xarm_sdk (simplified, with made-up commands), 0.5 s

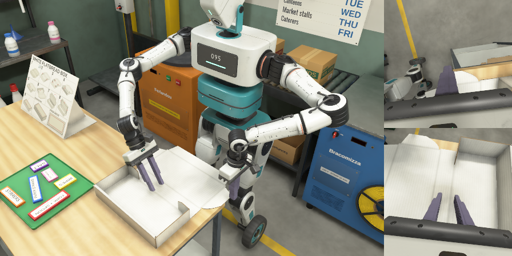R 555 41 858, 1 50 -87, 100 -2 -1, 35. L 409 299 863, 0 0 -100, 100 -3 0, 0. Base. Camera 1119 746 1784, -60 -54 -59, -66 75 -2
right.set_servo_cartesian([554.7, 41.1, 857.5, -179.5, -29.8, 88.3])
right.set_gripper_position(233)
left.set_servo_cartesian([409.0, 299.4, 862.7, -179.8, 0.2, 88.5])
left.set_gripper_position(0)
base.move(0.0, 0.0, 0.0)

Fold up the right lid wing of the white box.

right.set_servo_cartesian([456.1, 30.8, 852.0, -179.0, -29.9, 88.4])
left.set_servo_cartesian([407.5, 299.8, 860.8, -179.8, 0.2, 88.6])
base.move(-0.1, 0.0, 0.0)
